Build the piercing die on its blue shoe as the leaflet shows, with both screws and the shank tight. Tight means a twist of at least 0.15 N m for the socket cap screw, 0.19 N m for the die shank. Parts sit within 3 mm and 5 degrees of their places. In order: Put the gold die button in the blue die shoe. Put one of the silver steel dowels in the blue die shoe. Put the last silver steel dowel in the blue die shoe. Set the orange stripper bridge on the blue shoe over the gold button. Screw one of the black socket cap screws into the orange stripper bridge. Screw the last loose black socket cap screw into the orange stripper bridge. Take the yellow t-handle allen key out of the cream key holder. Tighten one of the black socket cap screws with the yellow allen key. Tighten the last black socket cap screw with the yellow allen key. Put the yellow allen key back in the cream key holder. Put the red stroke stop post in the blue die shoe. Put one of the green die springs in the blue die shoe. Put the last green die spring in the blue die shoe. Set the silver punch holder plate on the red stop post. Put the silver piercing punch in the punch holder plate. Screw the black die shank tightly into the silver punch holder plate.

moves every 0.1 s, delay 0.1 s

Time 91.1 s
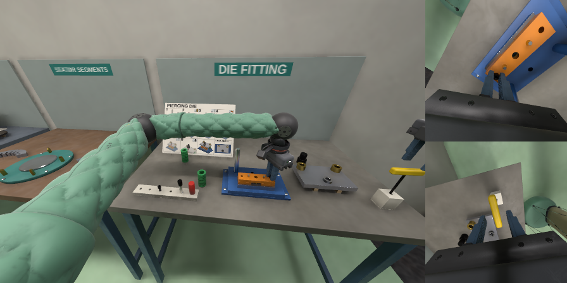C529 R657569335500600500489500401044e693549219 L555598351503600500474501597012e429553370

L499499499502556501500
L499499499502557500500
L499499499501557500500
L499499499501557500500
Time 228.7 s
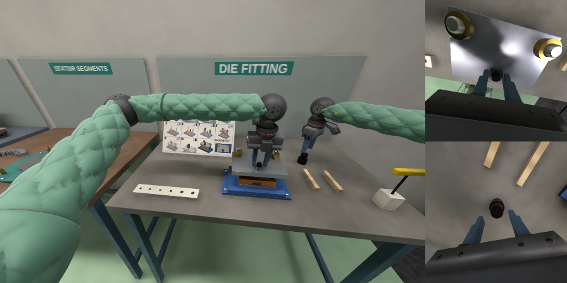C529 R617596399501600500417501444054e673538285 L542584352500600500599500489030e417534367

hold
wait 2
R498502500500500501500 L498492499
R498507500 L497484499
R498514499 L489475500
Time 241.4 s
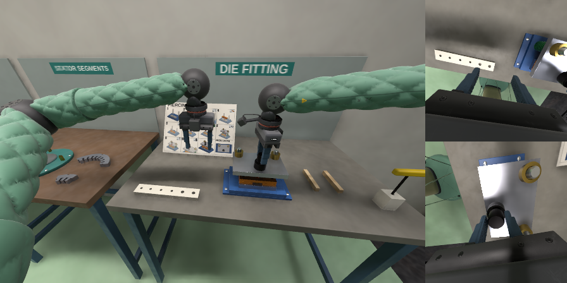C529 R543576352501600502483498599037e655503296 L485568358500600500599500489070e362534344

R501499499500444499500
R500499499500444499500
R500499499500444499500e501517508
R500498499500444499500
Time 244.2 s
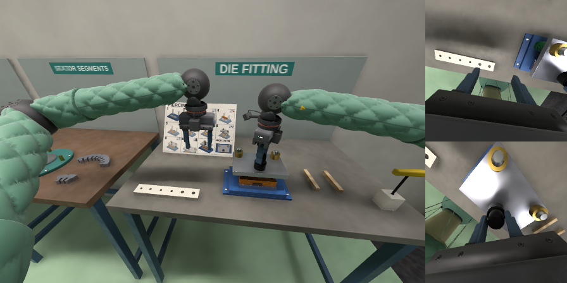C529 R543576352500600502558498582037e658537305 L485568357500600500599500489070e362534344

R500499499500500500463
hold
R501499499
hold
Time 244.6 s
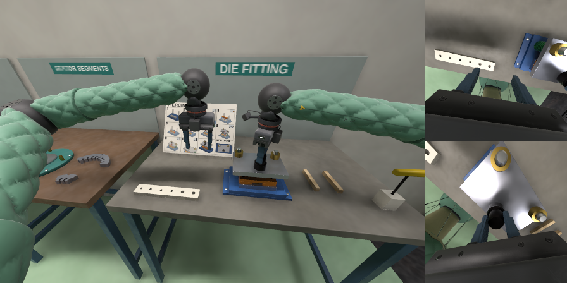C529 R543576352500600502556498583031e658537306 L485568357500600500599500489070e362534344

R500499498500504500500
R500499499500523501500
R500499499500544501500
R500499498501555501500e498493500
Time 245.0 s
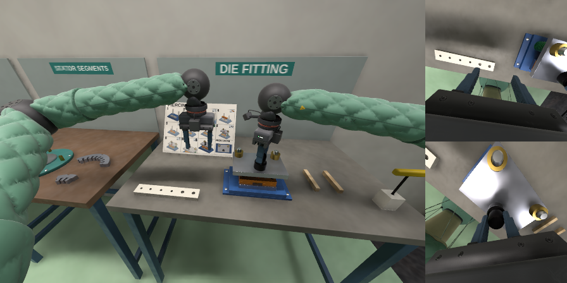C529 R543576352500600502567498575031e658537305 L485568357500600500599500489070e362534344

R500499498500557501500
R500499498500556501500e499491499
R500499498500556501500
R500499498500557501500e497491500
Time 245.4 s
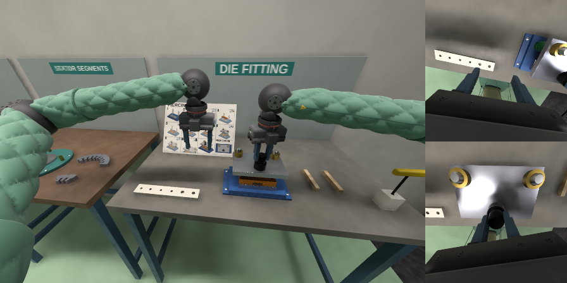C529 R543576352500600503600500492031e659532304 L485568357500600500599500489070e362534344

R500499498500556501500
R499499498500557501500e496491501
R499499498500556501500
R499499498500556501500e496491501
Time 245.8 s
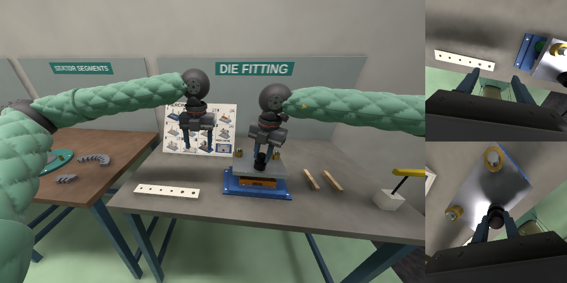C529 R543576352500600503561502421031e659527302 L485568357500600500599500489070e362534344

R499499498500557501500
R499499499499558501500e497489500
R499499499499556501500
R499499499500556501500
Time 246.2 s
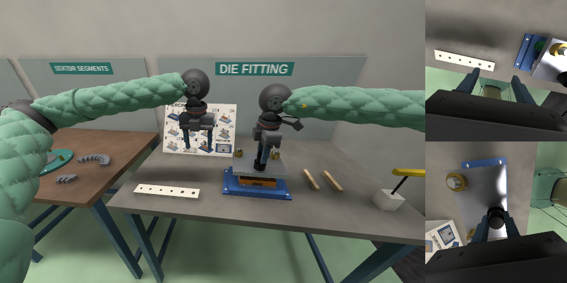C529 R543576352500600503483503402031e658522301 L485568357500600500599500489070e362534344

R499499499500556501500e496489500
R499499499500556501500
R499499500500557501500e495487500
R499499500500557501500
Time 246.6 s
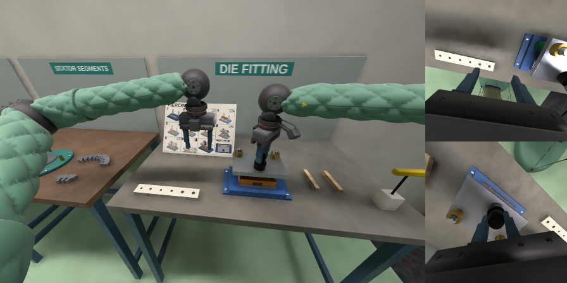C529 R543576352500600503415502447031e658517300 L485568358500600500599500489070e362534344

R499499500500556501500
R499499500500557501500e495488500
R500499500500557501500
R500499500500557501500e494487500
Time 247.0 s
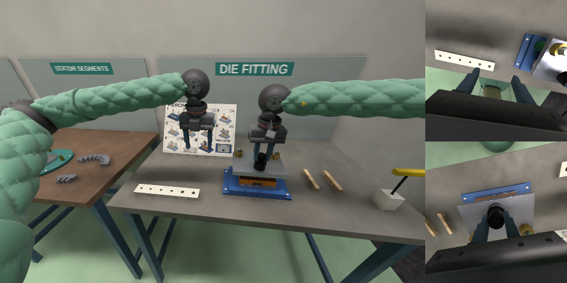C529 R543576352500600503401500516031e657512299 L485568358500600500599500489070e362534344

R500499500500556501500
R500499500500557501500e493486500
R500499500500557501500
R500499499500558501500e493485499
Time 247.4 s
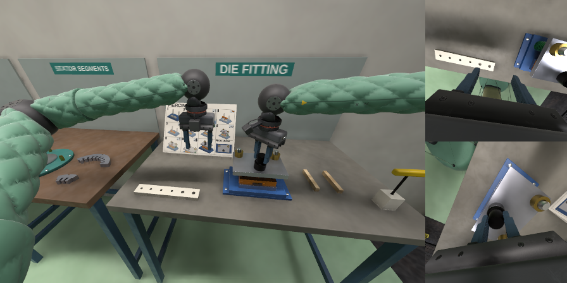C529 R543577352500600503454498589031e655505296 L485568358500600500599500489070e362534344

R500499499500553501500
R501499499500534501500
R501499499500513500500
hold
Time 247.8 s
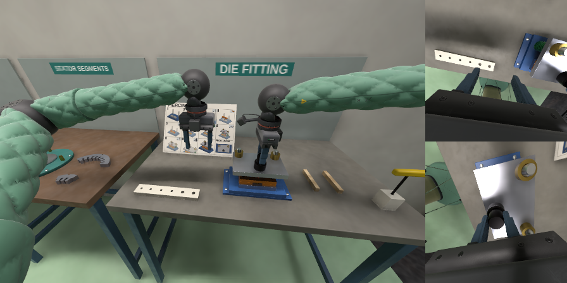C529 R543577352500600503512497599031e654501295 L485568358500600500599500489070e362534344

hold
R500499499499499500514
R501499499499499500506
R501499499500500500500
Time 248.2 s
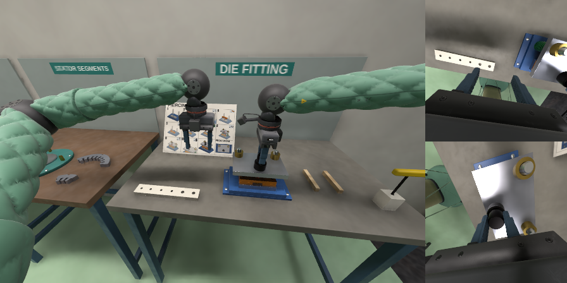C529 R543577352500600503514497599037e654501295 L485568358500600500599500489070e362534344

hold
R500498498500496500500
R499498498500477499500e499507506
R500499499500456499500
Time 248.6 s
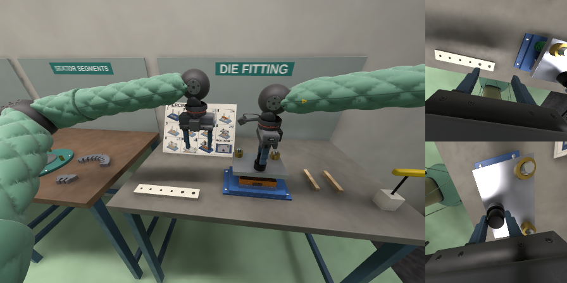C529 R543577352500600503508497600037e654501295 L485568357500600500599500489070e362534344

R500499499499445498500
R501499499499443498500e503519509
R500499499500444499500
R500499499500444499500e502517507
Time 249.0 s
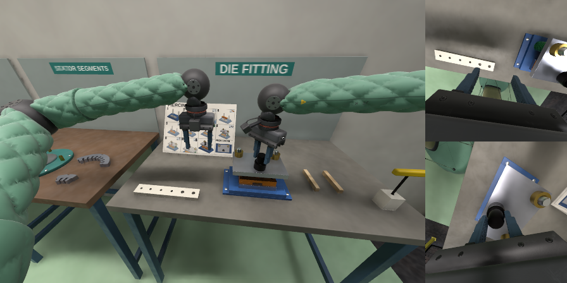C529 R543577352500600502427499569037e656508297 L485568357500600500599500489070e362534344

R500499499500444499500
R500499499500443499500e500516508
R500499499500443499500
R500499499500443498500
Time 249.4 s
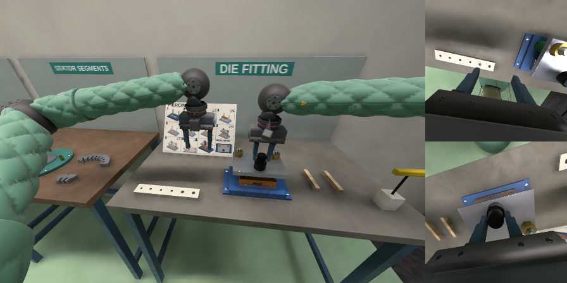C529 R543577352500600502400500504037e657513298 L485568357500600500599500489070e362534344

R500499499500443498500e501516507
R500499498500444499500
R500498498500444499500e500515506
R500499499500444499500
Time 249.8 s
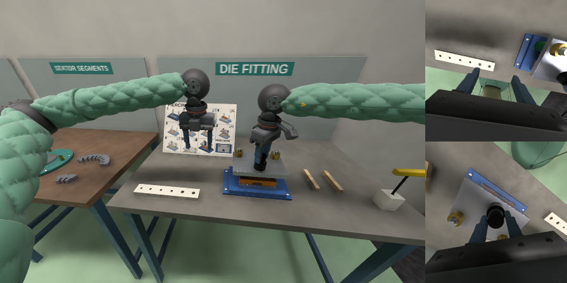C529 R543577352500600503430502428037e658518300 L485568357500600500599500489070e362534344

R500499499500444499500e500515506
R500499499499444499500
R500498499500442498500e499513506
R500499499500443498500
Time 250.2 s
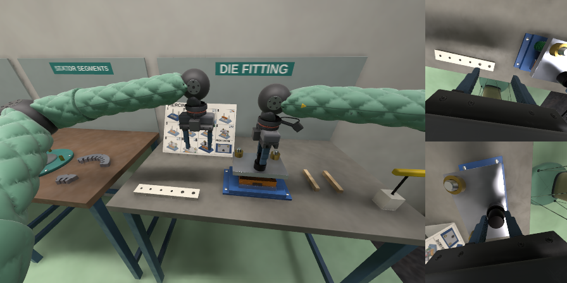C529 R543577352500600502506502400037e658524302 L485568357500600500599500489070e362534344

R500499498500443498500
R500499499499443499500e500514505
R500499499499442499500
R500498499500444499500
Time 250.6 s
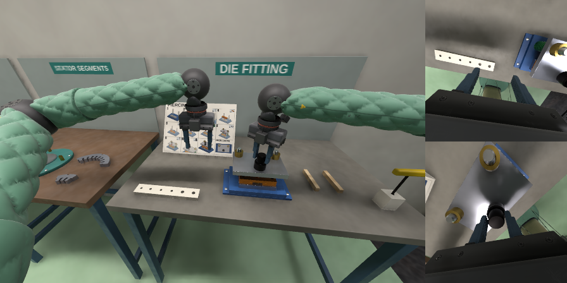C529 R543576352500600502578501438037e658528303 L485567357500600500599500489070e362534344

R500499499500444498500e499514506
R501499499500444498500
R500499499500444499500e499511504
R500499498500444499500
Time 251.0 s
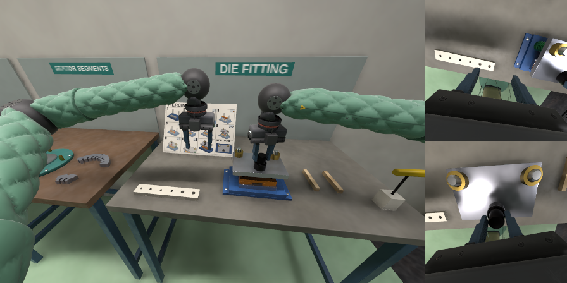C529 R543577352500600502596499527037e659534305 L485568357500600500599500489070e362534344

R500498499500444498500
R500499499500447498500e498512505
R500499499500467499500
R500499499500488500500
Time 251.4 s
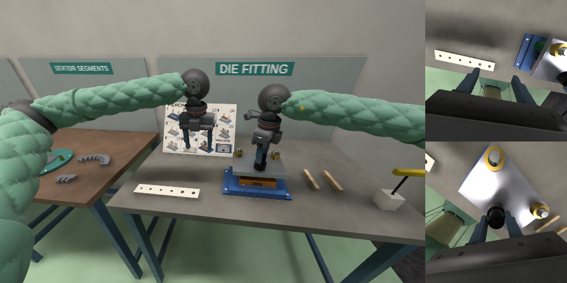C529 R543576352500600503557498582037e658538306 L485568357500600500599500489070e362534344

hold
R500499499500500500463
hold
hold
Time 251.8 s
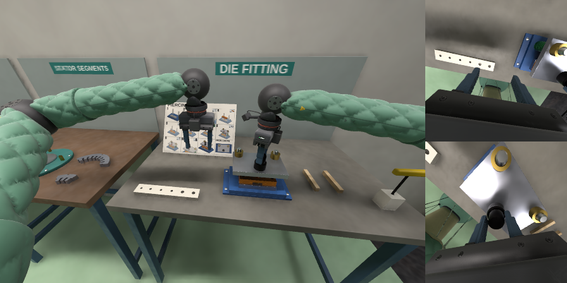C529 R543577352500600502556498583037e658538306 L485567357500600500599500489070e362534344

hold
R501498498500504500500
R500498498500523500500
R500498498500544501500e499494500
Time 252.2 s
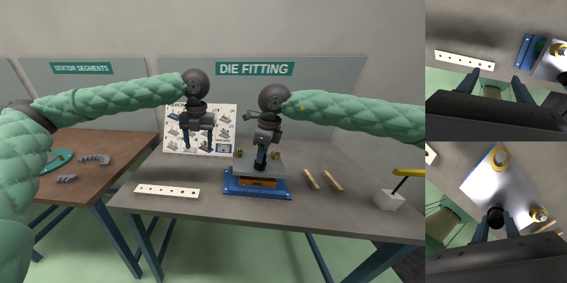C529 R543577352500600502560498580031e659538306 L485567357500600500599500489070e362534344

R500498498500555501500
R500498498500556501500e498492500
R500498498500556501500
R500498498500558501500e499491499
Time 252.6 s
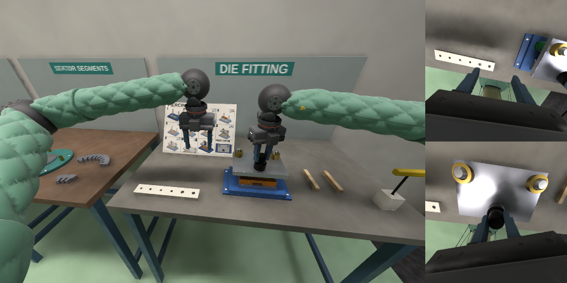C529 R543577352500600502599500515031e659534305 L485568357500600500599500489070e362534344

R500498498500558501500
R499498498500557501500e498491500
R499498498500558501500
R499498498500556501500e497490500
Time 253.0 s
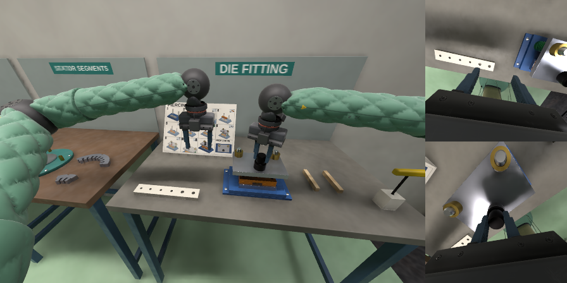C529 R543577352500600503576502435031e659530303 L485567357500600500599500489070e362534344

R499498498500556501500
R499498498500556501500e496490501
R499498498499557501500
R499498499499558501500e496489501
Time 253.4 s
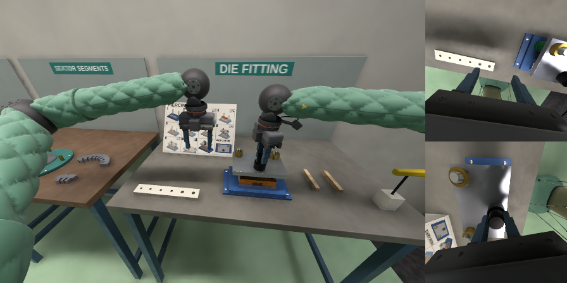C529 R543577352500600503504503400031e659525302 L485568357500600500599500489070e362534344

R499498499500556501500
R499498499500556501500e496489500
R499498499500557501500
R499498499500556501500e495488500
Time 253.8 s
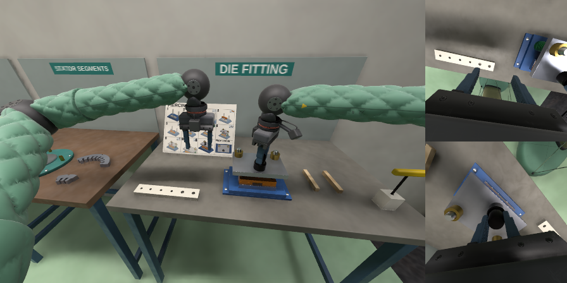C529 R543577352500600503422502438031e658519300 L485568358500600500599500489070e362534344

R499498500500557501500
R499498500500557501500
R499498500500557501500e496489500
R500498500500557501500
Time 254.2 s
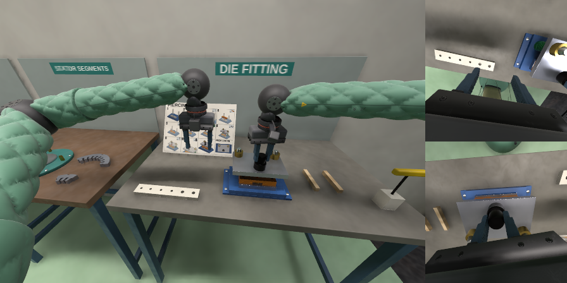C529 R543577352501600503400500506031e657515299 L485567358500600500599500489070e362534344

R500498500500556501500e495487499
R500498500500556501500
R500498500500557501500e495486499
R500498500500556501500
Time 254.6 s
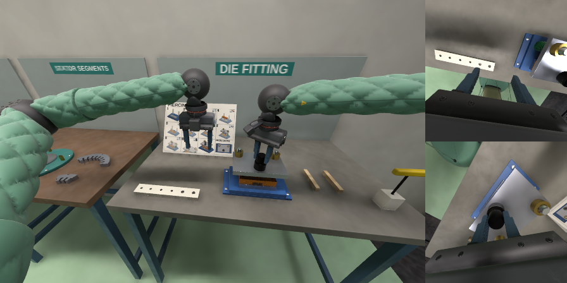C529 R543577352500600503437498578031e656508297 L485567358500600500599500489070e362534344

R500498499500556501500e493485499
R500498499500553501500
R501498499500534501500
hold
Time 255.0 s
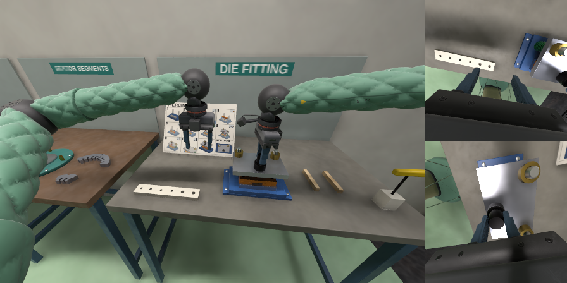C529 R543577352500600503509497600031e654502295 L485568358500600500599500489070e362534344

hold
hold
R501498499500500500514
R501498499500500500506
hold
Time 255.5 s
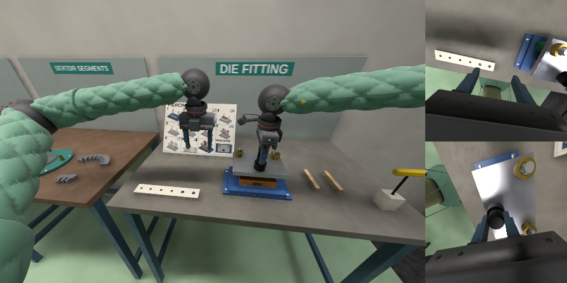C529 R543577352500600503514497599043e654501295 L485568357500600500599500489070e362534344

hold
hold
hold
hold
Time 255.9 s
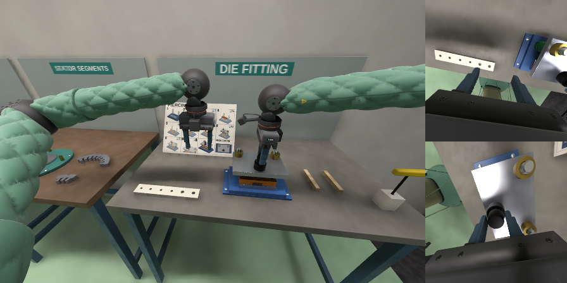C529 R543577352500600503514497599037e654501295 L485568357500600500599500489070e362534344

hold
R500499499500488500500
R500499499500466499500e500511507
R500499499500449498500
R500499499500443498500
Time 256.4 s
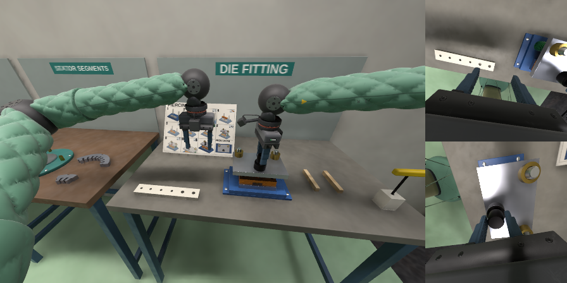C529 R543577352500600502492498600037e654503295 L485568357500600500599500489070e362534344

R500499498499443499500e502519509
R500499499499443499500
R500498499500443499500
R500499499500443499500e502517507
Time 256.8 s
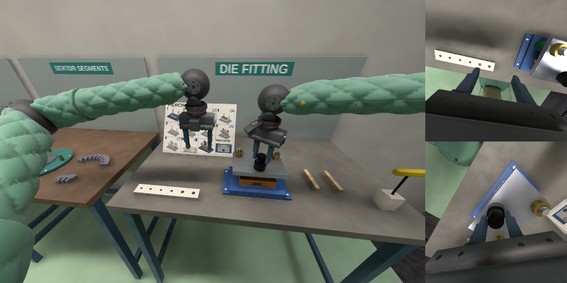C529 R543577352501600502421499561037e656509298 L485568357500600500599500489070e362534344

R500499498500443499500
R500499499500444499500e501516507
R500499499500443499500
R500499499500443498500e501515507
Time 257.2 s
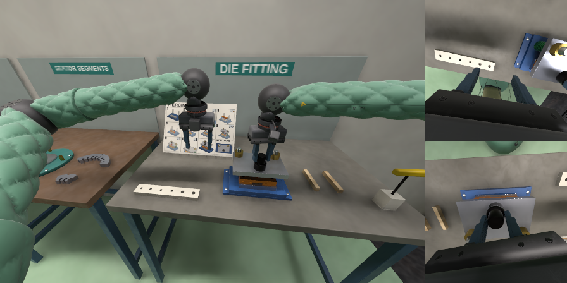C529 R543577352500600502402501483037e657515299 L485568357500600500599500489070e362534344

R500499499500444499500
R500498499500443499500e500515506
R501499499500444499500
R500499498500444499500e500513505
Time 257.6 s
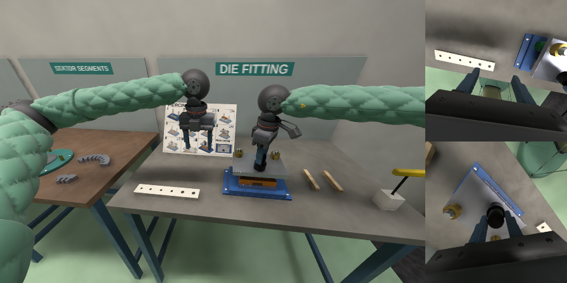C529 R543577352501600502456502410037e658522301 L485568357500600500599500489070e362534344

R500499498500443498500
R500498499500443498500
R500499499499443499500e498516507
R500499499499444499500
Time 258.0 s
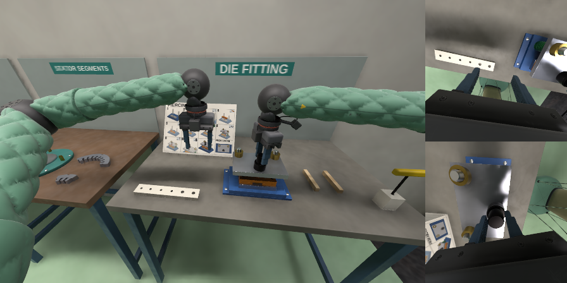C529 R543577352501600502536502407037e658527303 L485568357500600500599500489070e362534344

R500499499500443499500e499513505
R500499499500443499500
R500498499500444498500e500513505
R500499499500443498500
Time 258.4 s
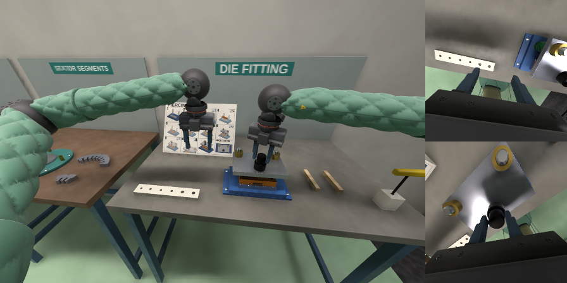C529 R543577352500600502593501464037e659532304 L485568357500600500599500489070e362534344

R500499499500443499500e498513505
R500500498499443499500
R500498498500444498500e498511505
R500499499500443498500
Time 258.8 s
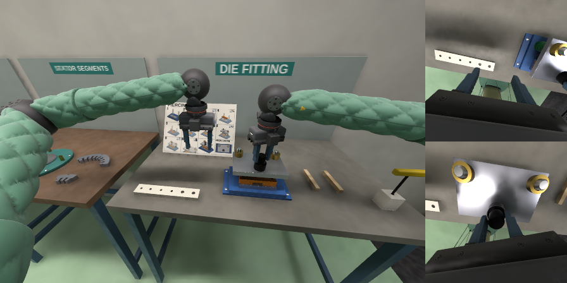C529 R543577352500600502593499536037e659535305 L485568357500600500599500489070e362534344

R500498499500456499500
R500499499500478500500
R500499499500494500500
hold
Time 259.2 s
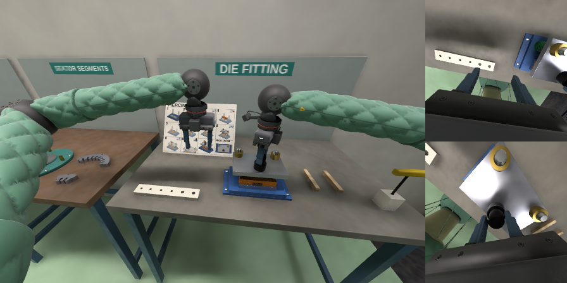C529 R543577352500600502556498583037e658539306 L485568357500600500599500489070e362534344

R500498499500500500463
hold
hold
hold
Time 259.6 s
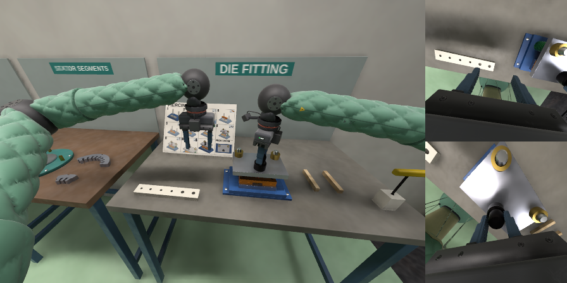C529 R543577352500600502556498583031e658539306 L485568357500600500599500489070e362534344

R500499498500513500500e500497500
R500499498500535501500
R500499498500551501500
R500499498500557501500e499491499
